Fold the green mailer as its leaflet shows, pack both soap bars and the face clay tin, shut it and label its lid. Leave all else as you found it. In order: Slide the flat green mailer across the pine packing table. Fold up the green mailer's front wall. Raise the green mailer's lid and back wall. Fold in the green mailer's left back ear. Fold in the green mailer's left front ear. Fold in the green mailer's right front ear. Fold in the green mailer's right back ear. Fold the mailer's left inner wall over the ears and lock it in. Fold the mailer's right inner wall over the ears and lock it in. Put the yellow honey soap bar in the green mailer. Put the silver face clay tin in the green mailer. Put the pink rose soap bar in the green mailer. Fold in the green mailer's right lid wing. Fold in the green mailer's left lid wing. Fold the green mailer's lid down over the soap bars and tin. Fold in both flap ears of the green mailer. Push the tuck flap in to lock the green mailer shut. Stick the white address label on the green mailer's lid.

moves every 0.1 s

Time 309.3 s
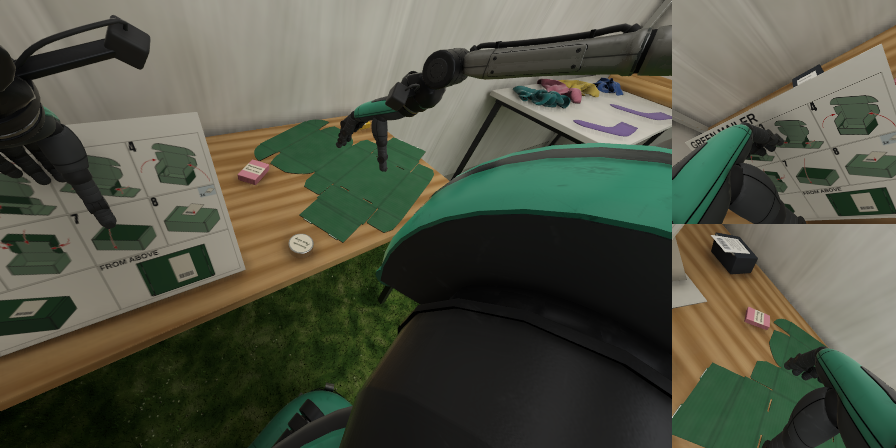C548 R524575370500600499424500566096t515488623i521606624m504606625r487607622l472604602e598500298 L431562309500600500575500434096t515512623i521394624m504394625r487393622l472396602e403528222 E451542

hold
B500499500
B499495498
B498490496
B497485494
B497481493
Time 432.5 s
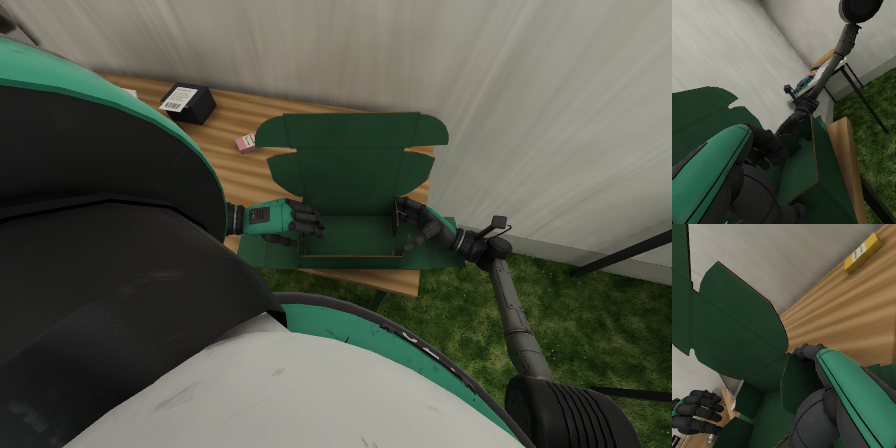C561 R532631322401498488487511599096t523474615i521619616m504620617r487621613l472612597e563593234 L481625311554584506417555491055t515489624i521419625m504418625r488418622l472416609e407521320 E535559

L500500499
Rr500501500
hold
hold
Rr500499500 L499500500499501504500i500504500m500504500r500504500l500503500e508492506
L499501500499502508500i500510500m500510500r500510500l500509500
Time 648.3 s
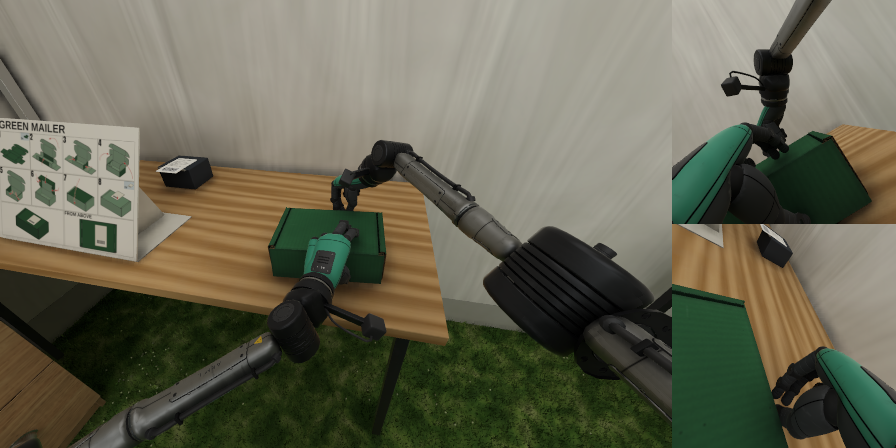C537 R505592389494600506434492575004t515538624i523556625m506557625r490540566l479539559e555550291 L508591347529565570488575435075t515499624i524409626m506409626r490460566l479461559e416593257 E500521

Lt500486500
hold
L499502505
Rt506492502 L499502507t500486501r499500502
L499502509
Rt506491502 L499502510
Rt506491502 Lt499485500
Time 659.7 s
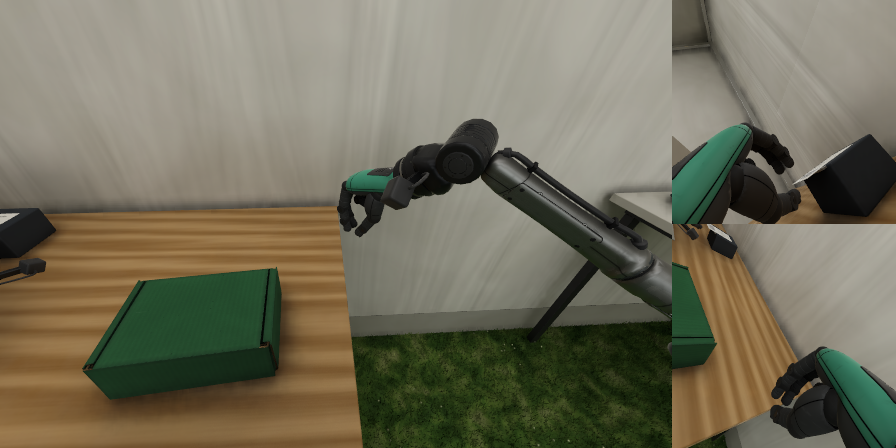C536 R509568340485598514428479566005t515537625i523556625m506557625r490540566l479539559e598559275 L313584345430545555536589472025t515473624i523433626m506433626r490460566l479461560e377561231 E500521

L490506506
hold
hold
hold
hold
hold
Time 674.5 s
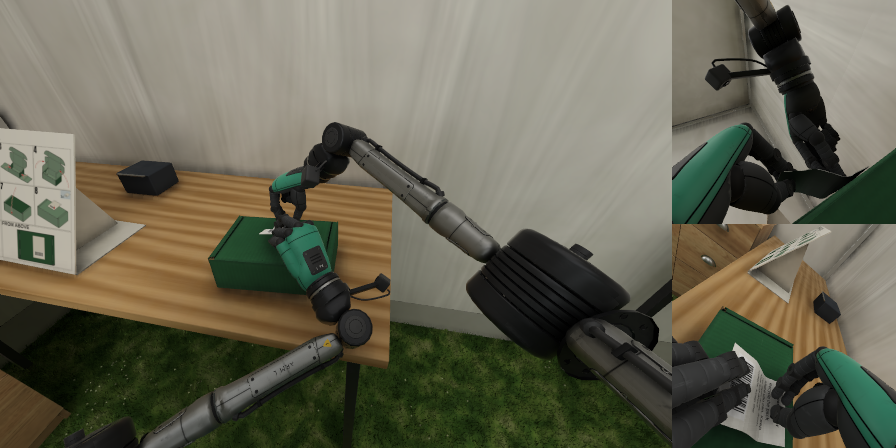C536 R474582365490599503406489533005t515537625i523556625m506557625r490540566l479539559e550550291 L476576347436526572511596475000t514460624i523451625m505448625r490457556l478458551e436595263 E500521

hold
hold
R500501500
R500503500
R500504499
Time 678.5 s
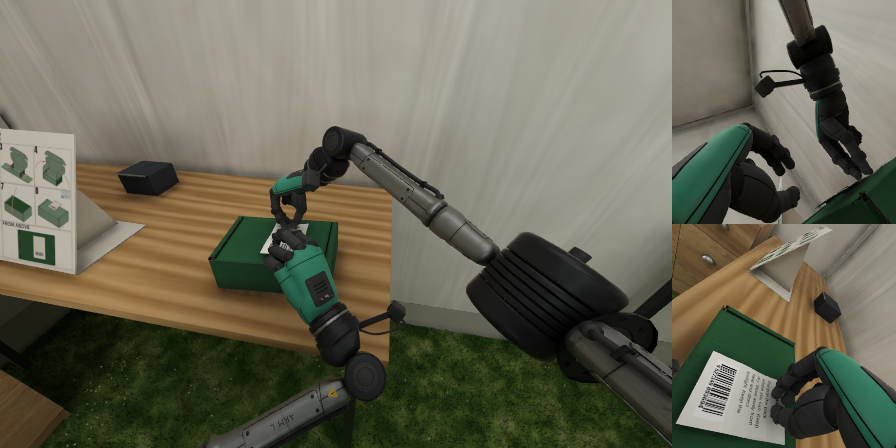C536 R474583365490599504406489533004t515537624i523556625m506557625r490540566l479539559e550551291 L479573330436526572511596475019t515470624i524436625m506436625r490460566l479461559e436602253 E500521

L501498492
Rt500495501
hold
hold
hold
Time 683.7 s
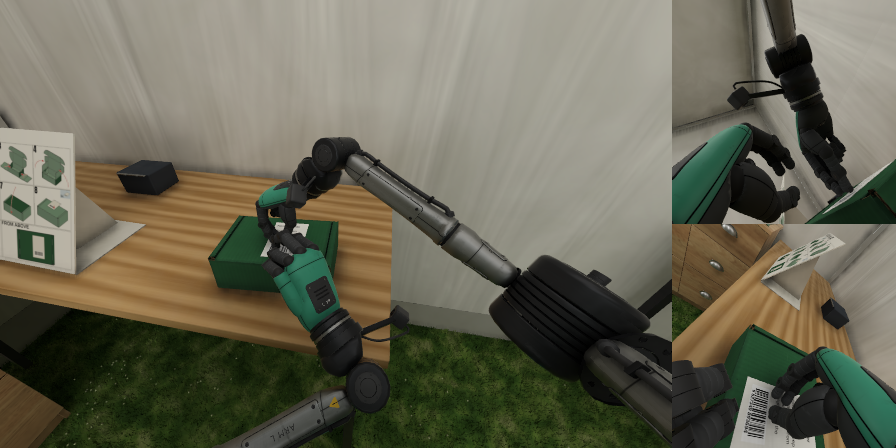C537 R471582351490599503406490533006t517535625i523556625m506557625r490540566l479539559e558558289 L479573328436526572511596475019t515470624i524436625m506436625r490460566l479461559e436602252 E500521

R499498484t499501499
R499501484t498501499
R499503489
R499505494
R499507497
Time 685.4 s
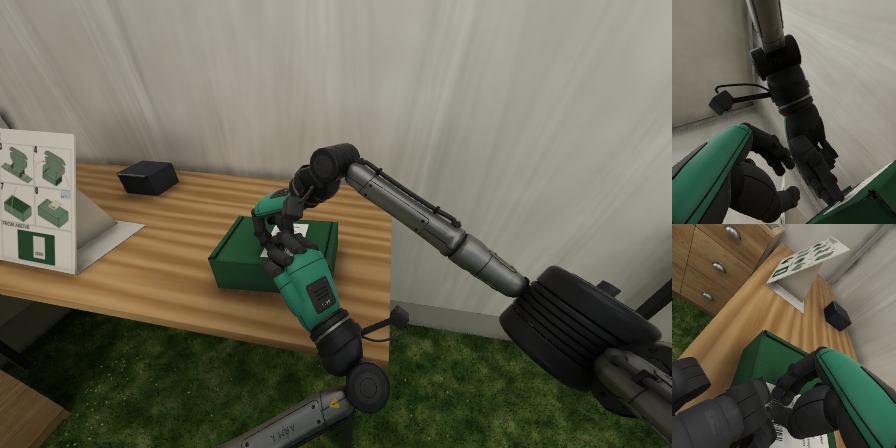C536 R470583345490599504406489533004t514537624i523556625m506557625r490540566l479539559e561561288 L479573328436526572511596475019t515470624i524436625m506436625r490460566l479461559e436602252 E500521

R500501500 L496496499t500506500i500494500m500494500
R501496500t503494501i500503500m500503500 L491491497t500512500i500488500m500488500
R504488500t503487501i500509500m500509500 L487488496t500516500i500484500m500484500
R510481500t500485500i500514500m500514500 L485486495t500518500i500483500m500483500
R524477501t498485499i500517500m500516500 L482486497498502498500t500518500i500483500m500483500
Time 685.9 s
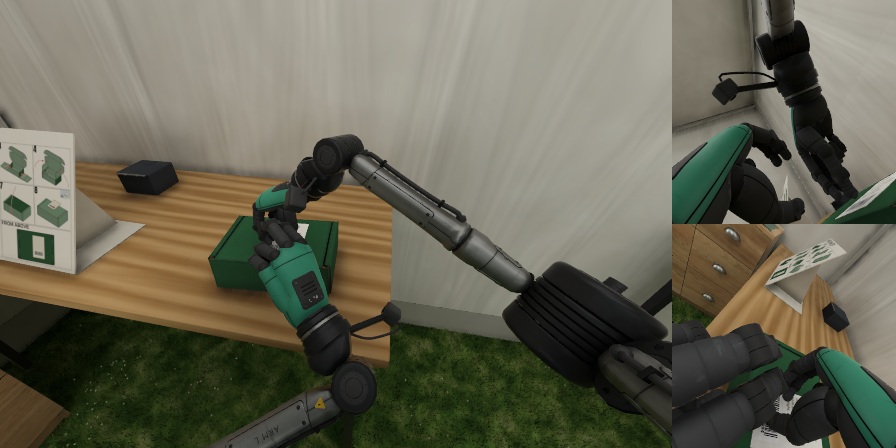C537 R473578345490599504406489533024t517526625i523565625m506565625r490540566l479539559e563559288 L474568327436526572511596475052t515486624i524419625m507419625r490460566l479461559e432602251 E500521

R537476502t498485499i500517500m500517500 L480487500497504497500t500518500i500483500m500483500
R543476501500501500500t498485499i500517500m500517500 L477488502495506495500t500517499i500485500m500483500
R543477499500503501500t499484500i500517500m500517500 L475488504494507494500t500514499i499490500m500486500
R539481496500506501500t500483500i500516500m500517500 L473488504494508493500i500494499e474493494
R535485493500508502500t500484500i500516500m500517500 L473488505494508493500i500496499e473492494
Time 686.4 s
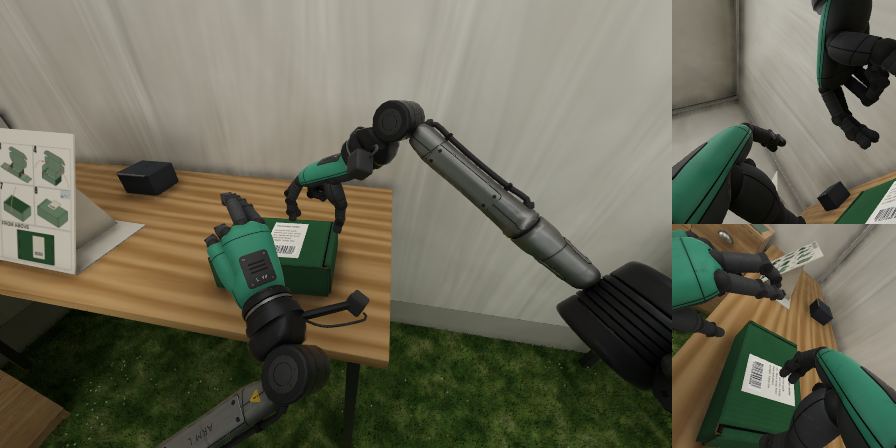C536 R493567345489599505408488538077t515501625i523593626m506593625r490540566l479539559e577557286 L462562328447539576516592464096t515511623i524397625m507395625r490460566l479461559e421600248 E500521

R532487491501509502500t500487499i500512499m500514500 L474488505493508494500e474491493
R531488491501510502500i500507499 L474488505493508494500e476491492
R531488490501510503500 L474488504494507493500e476490492
R531488490501510503500 L474488504494507493500
R531488490501510502500t500499500 L478490504495506495500
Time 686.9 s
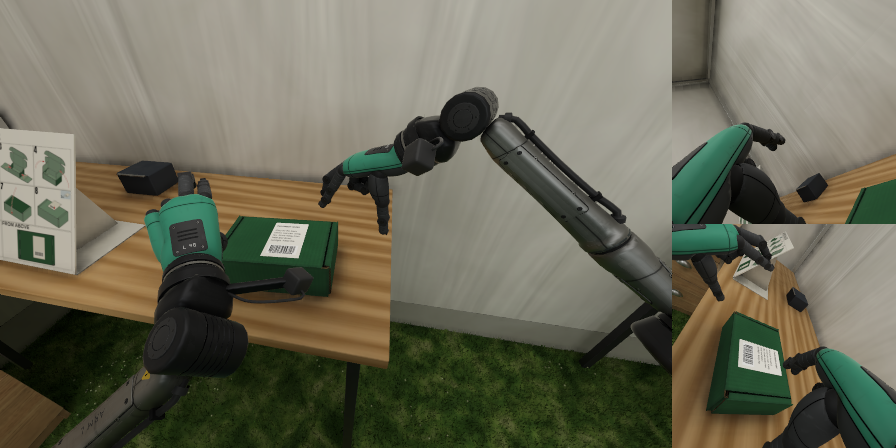C536 R510560340486598510417483553096t515488623i524605624m506606626r490540566l479539559e593559278 L449557331464553577521585451096t515512623i524394624m507394625r490460566l479461559e407595244 E500521

R530488491501510502500e526496483 L484493503496505496500
R527489492501509502500e523495484 L492496502
R522491493500507502500
R513496496500504501500 L500500500
L500500500500500500500
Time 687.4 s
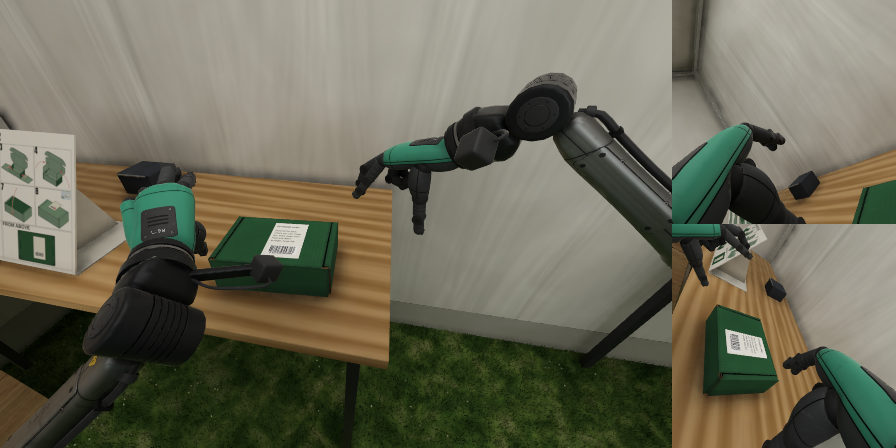C536 R522556337484598513426479564096t515488623i524605624m506606626r490540566l479539559e603558271 L445555332469557576521582447096t515512623i524394624m507394625r490460566l479461559e404593243 E500521

hold
hold
L500500499
hold
hold
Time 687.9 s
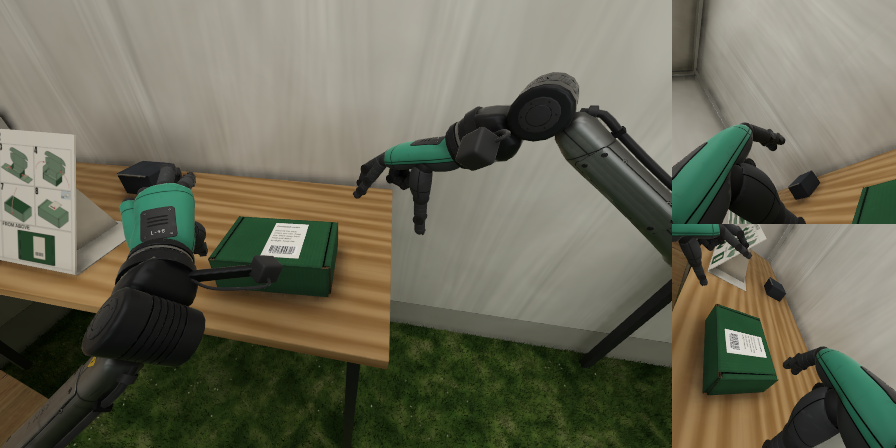C536 R522556337484598513426479564096t515488623i524605624m506606626r490540566l479539559e603558271 L445555332470557576521582447096t515512623i524394624m507394625r490460566l479461559e404593242 E500521

hold
hold
hold
hold
hold
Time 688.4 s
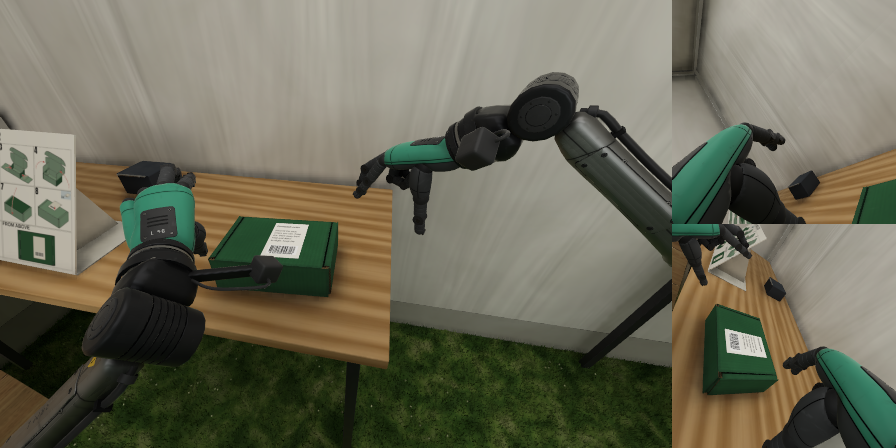C536 R522556337484598513426479564096t515488623i524605624m506606626r490540566l479539559e603558271 L445555332470557576521582447096t515512623i524394624m507394625r490460566l479461559e404593242 E500521

done
